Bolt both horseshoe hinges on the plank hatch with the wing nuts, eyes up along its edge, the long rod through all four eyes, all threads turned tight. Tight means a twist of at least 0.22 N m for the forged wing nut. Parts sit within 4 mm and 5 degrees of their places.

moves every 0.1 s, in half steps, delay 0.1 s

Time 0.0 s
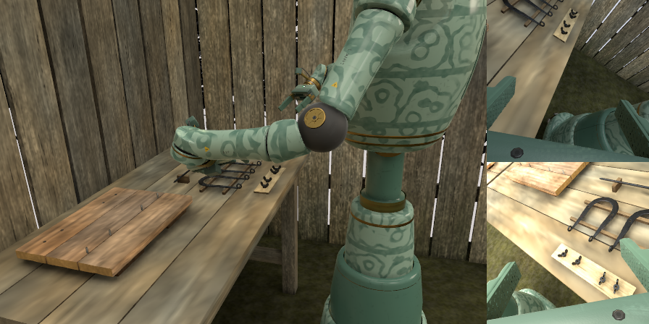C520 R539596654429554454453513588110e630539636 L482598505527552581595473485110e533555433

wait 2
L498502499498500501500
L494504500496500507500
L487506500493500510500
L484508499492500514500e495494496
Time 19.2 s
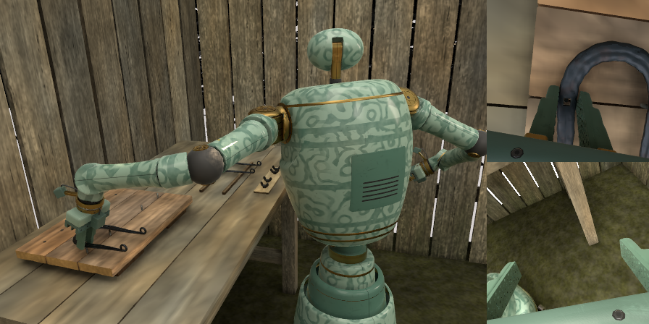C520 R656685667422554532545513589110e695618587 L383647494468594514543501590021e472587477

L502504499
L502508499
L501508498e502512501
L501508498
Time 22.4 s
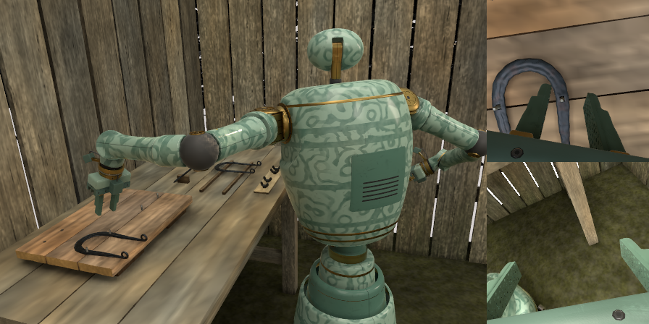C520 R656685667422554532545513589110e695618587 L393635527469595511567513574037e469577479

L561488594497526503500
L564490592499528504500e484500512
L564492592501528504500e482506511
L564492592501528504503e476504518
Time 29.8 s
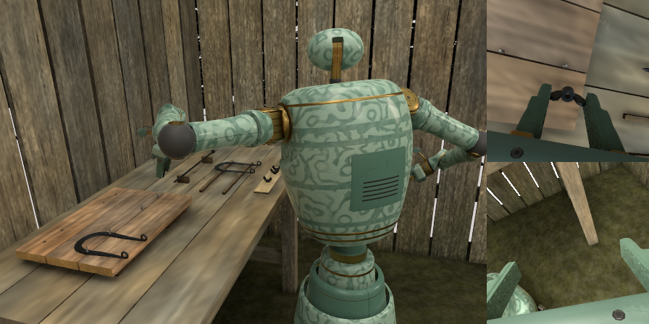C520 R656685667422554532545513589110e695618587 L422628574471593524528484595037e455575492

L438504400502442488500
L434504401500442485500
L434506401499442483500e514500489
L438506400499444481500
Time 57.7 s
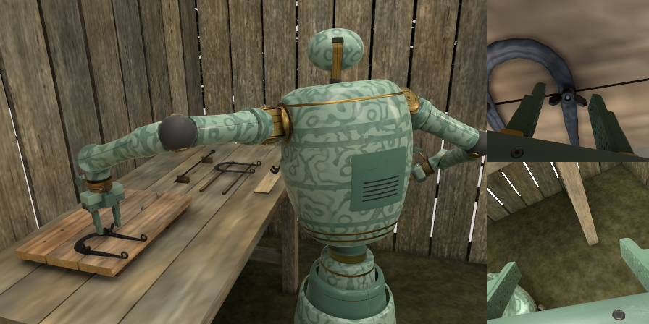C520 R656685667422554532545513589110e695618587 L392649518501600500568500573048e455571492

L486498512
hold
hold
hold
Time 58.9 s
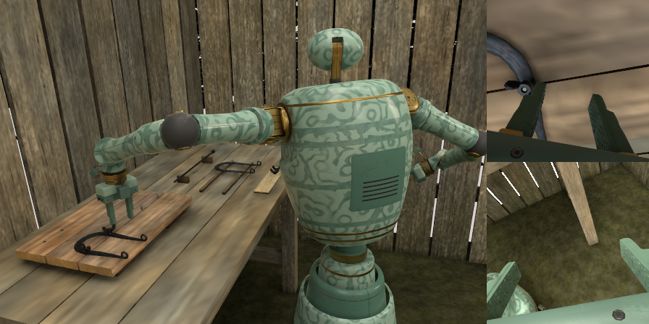C520 R656685667422554532545513589110e695618587 L401647526499600500568501573048e459568488

L482500457
L455500476
L443500508500500500500e464518529
L448500534e457520537
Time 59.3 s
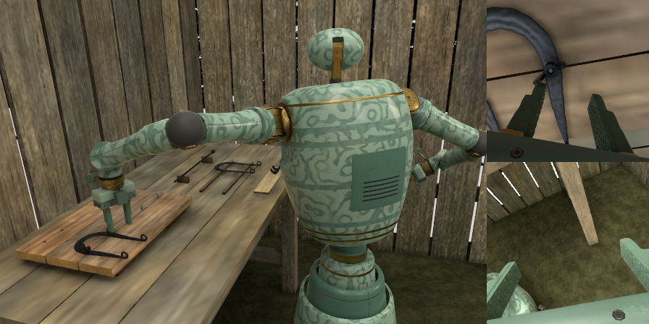C520 R656685667422554532545513589110e695618587 L399647518500600500568500573047e461568487

L470500551e468516530
L498500554e482506518
L531498536e506494495
L551498511e523486478
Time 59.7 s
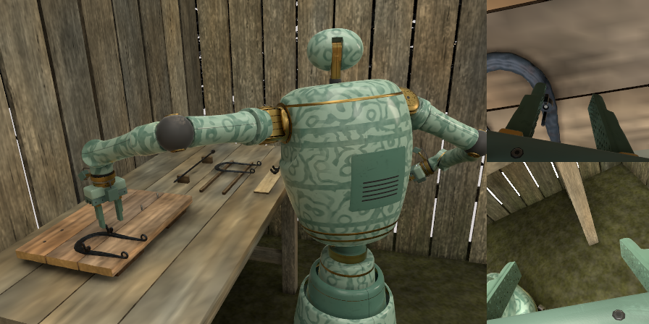C520 R656685667422554532545513589110e695618587 L393647527500600500568500573048e454571493

L556500481e538486464
L546500458e543488463
L521500446e531494474
L490500449
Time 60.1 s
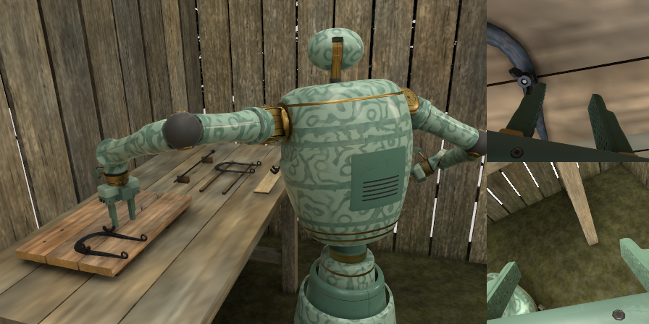C520 R656685667422554532545513589110e695618587 L404647523499600500569501573047e462568486

L461500471
L444500498
L447500530
L462500551
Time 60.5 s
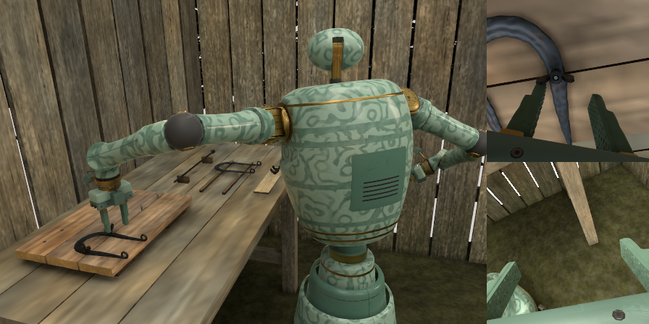C520 R656685667422554532545513589110e695618587 L395647519500600500568500573048e457569491

L492500554
L523498542e501504498
L547498516
L558500488
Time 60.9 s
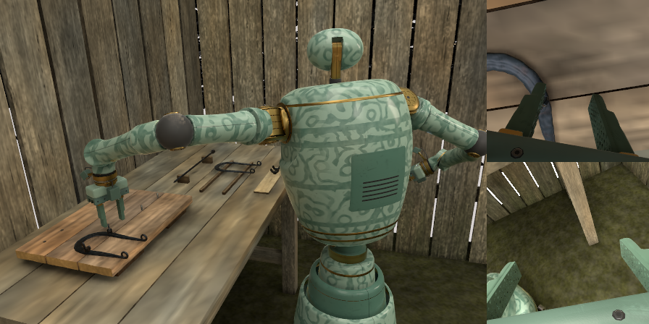C520 R656685667422554532545513589110e695618587 L396648528499600500568500573048e456570491

L549500463
L529500446
L496498451
L467500465
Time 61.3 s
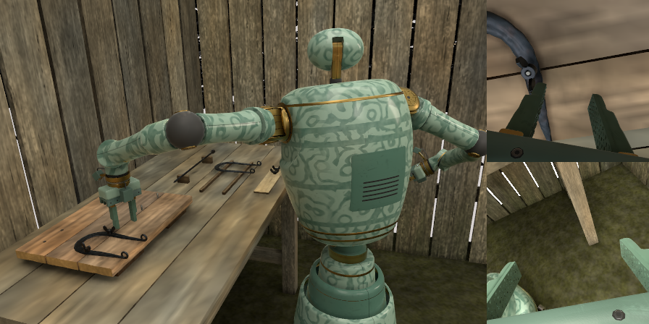C520 R656685667422554532545513589110e695618587 L404648521499600500569500573047e463567486

L447500495
L442500520e458520535
L459500544
L483500556
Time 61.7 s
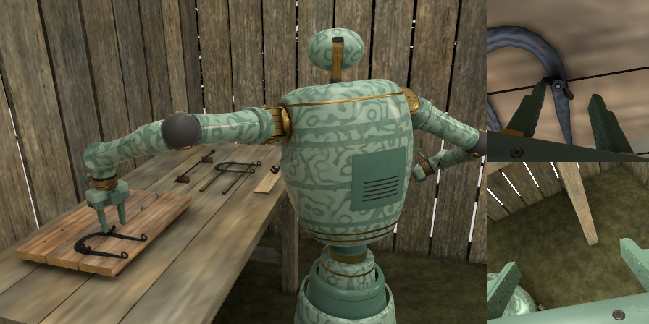C520 R656685667422554532545513589110e695618587 L395648520500600500568500573048e457570490

L516500544
L542498525
L556498494
L554500466e543490461
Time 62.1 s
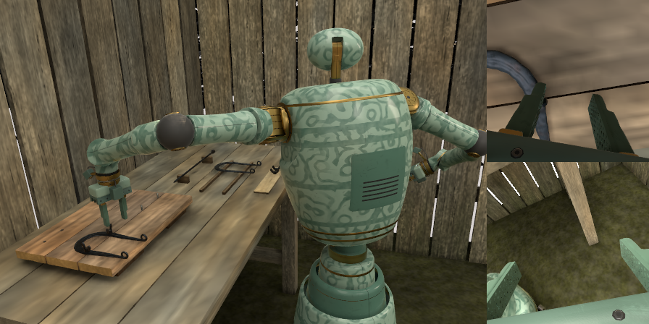C520 R656685667422554532545513589110e695618587 L396648528499600500568500573048e455570492

L532500449e537496467
L505500447
L470500468
L448500491
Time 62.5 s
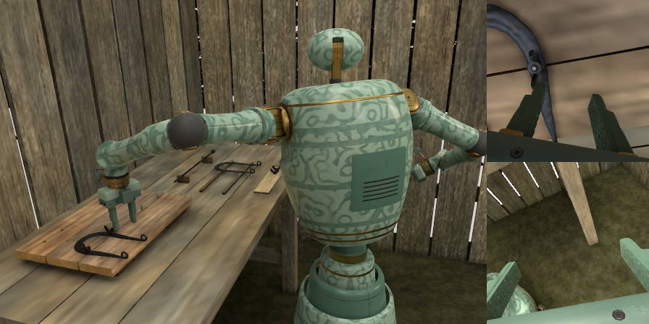C520 R656685667422554532545513589110e695618587 L403648520499600501569500573047e463568486

L454502494
L469504486
L481504492
L489502503
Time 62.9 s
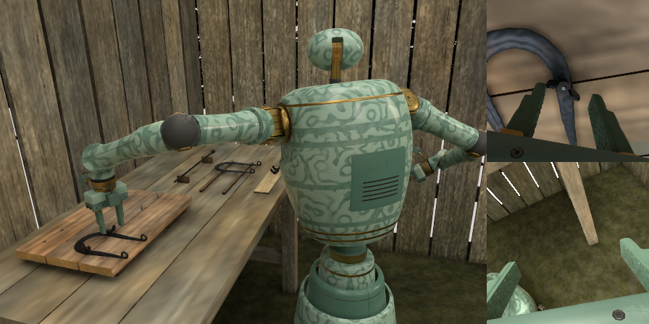C520 R656685667422554532545513589110e695618587 L395648517500600500568500573048e458569490

L493502504
hold
L500500500
hold
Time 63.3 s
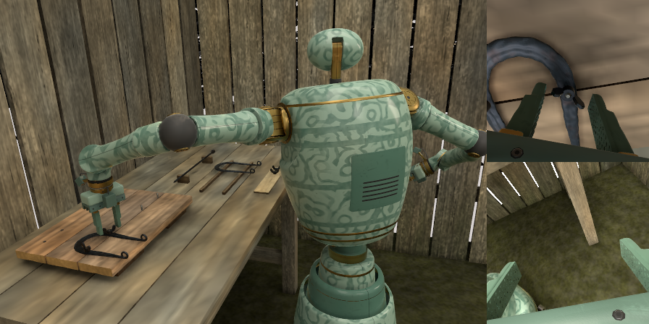C520 R656685667422554532545513589110e695618587 L393649518500600500568500573048e456570491

hold
hold
L499498502500500500478
hold
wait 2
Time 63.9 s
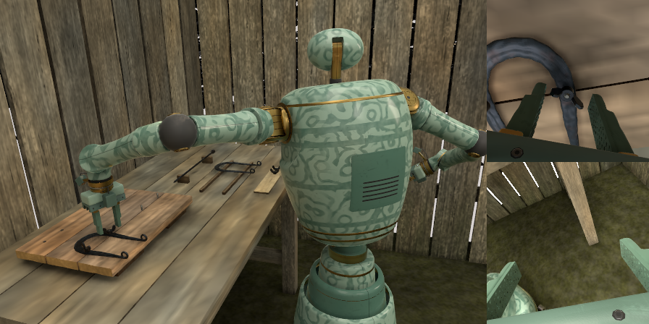C520 R656685667422554532545513589110e695618587 L393649518500600500568500573048e456570491

hold
L500500500
L500500500500508500500
L500500500500546500500
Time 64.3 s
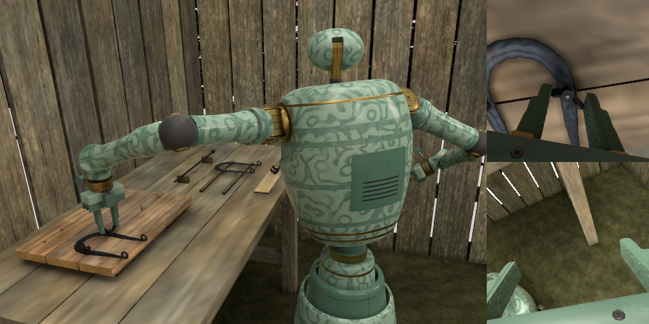C520 R656685667422554532545513589110e695618587 L393649518499600500569500573036e456570491

L500500500500588500500e500502500
L500500500500608500500
L500500500502610499500
L500500500502600499500
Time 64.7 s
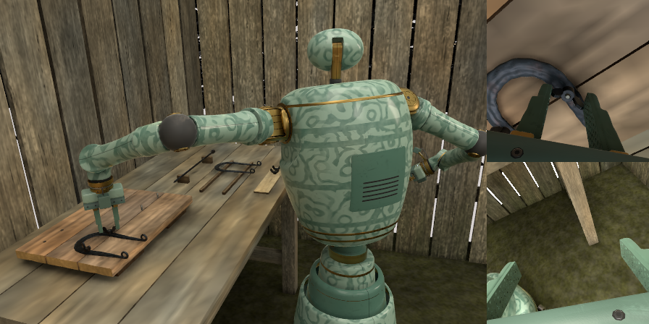C520 R656685667422554532545513589110e695618587 L393649518499600500596501528036e456570491

L500500500500588500500e500500500
L500500500500566500500
L500500500500548500500
L500500500500538500500
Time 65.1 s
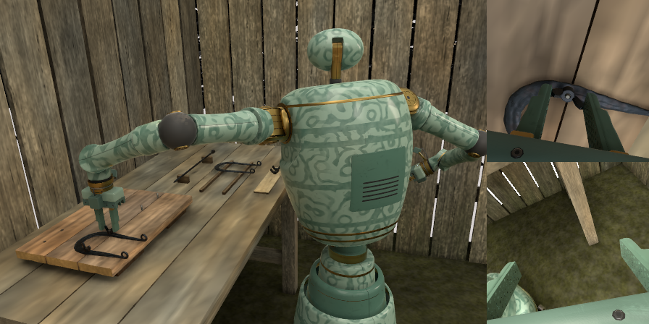C520 R656685667422554532545513589110e695618587 L393649518500600500594500465036e456569492

L500500500500532500500
L500500500500530500500
L500500500500530500500
L500500500500524500500
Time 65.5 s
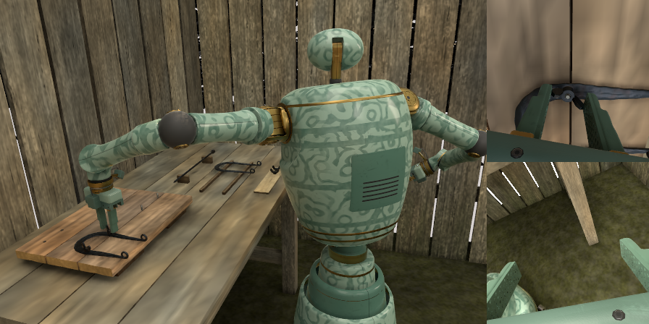C520 R656685667422554532545513589110e695618587 L393649518500600500582500443036e456568492

L500500500500516500500
L500500500500512500500
L500500500500498500500
hold
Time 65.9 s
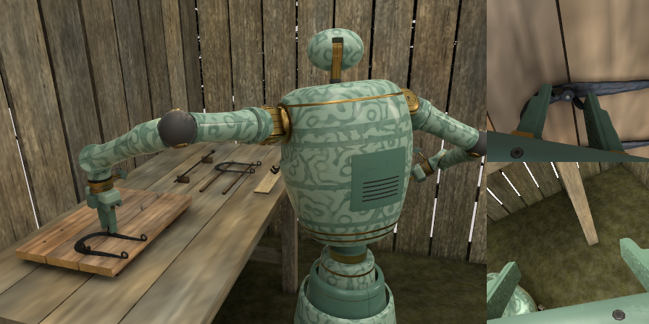C520 R656685667422554532545513589110e695618587 L393649518500600500575500433036e456568492

hold
hold
hold
L500500500500498500512
hold
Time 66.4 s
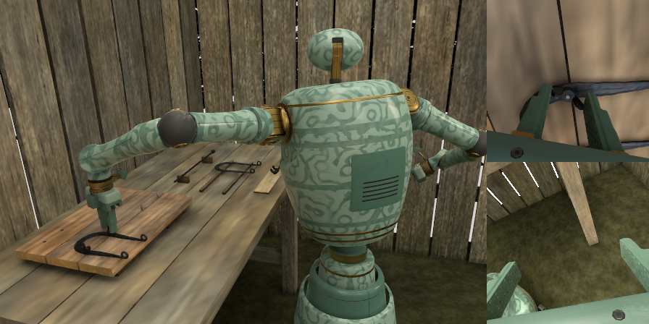C520 R656685667422554532545513589110e695618587 L393649518500600500576500435036e456568492

hold
hold
L500488500
L500464500
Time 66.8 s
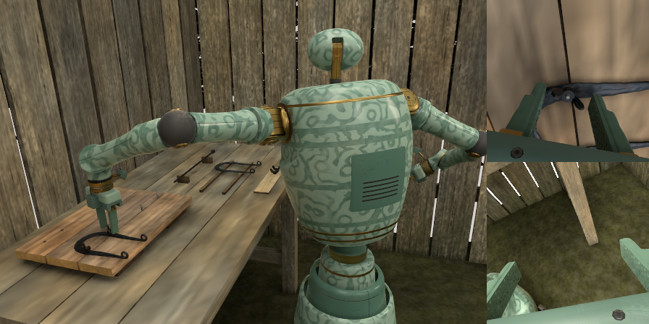C520 R656685667422554532545513589110e695618587 L393648518500600500577500436048e456568492

L503448511500496500500
L508448542501486502500
L512458572503476505500e499492504
L516472593503470505500e491502510
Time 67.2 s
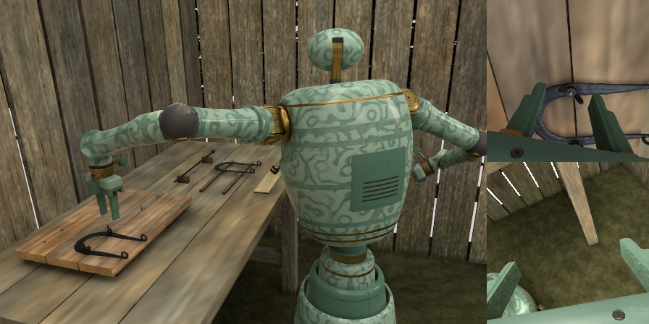C520 R656685667422554532545513589110e695618587 L394639524498600501581502441048e457564492

L519484602505468506500
L523488605505466506500
L524490606505466506500
L528490602507466504500
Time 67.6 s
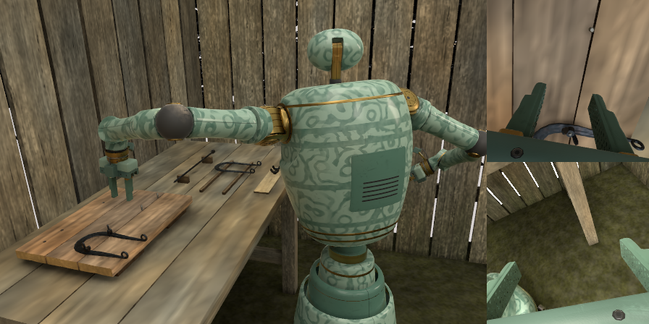C520 R656685667422554532545513589110e695618587 L398635546494600502592507462048e454565495

L532492602507466504500e473524527
L534492602507466504500
L536492603507466504500
L539494600507468504500
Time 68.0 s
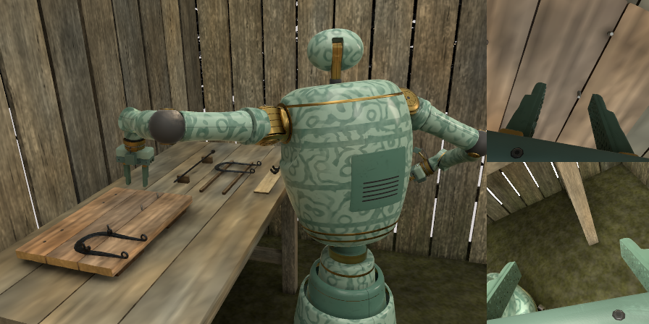C520 R656685667422554532545513589110e695618587 L406633571489599505599512490048e446570504

L541496598507468504500
L544496597507468504500
L548496598509466505497
L548498596509466505497
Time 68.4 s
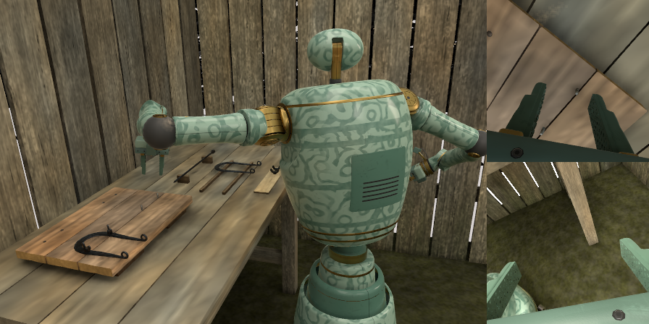C520 R656685667422554532545513589110e695618587 L415632592484598507598515515045e439578517

L551500595509468505500
L553502593510468503500
L556502590510468503500e486542588
L559504589510468503500
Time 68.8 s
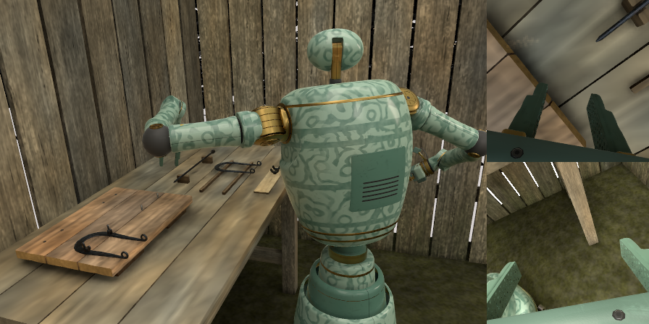C520 R656685667422554532545513589110e695618587 L427633612480597509591515539045e434588535

L561504589511468503500
L564510586511468503500
L565512582511470503500e510524591
L566514579512470502500e513504588
